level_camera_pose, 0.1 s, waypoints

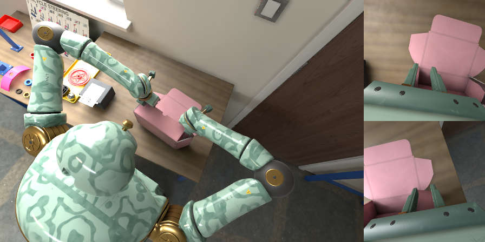R 126 747 266, 14 97 20, 84 -1 -54, 32. L -72 748 392, 14 97 21, 83 1 -56, 32. Base. Camera 1641, 9 93 37, 99 -10 0
R532687316514597520584499446032 L482687348514597521583501444032 B500500500

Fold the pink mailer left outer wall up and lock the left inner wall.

R532687316515596521584499446032 L482687348514597522583501444032
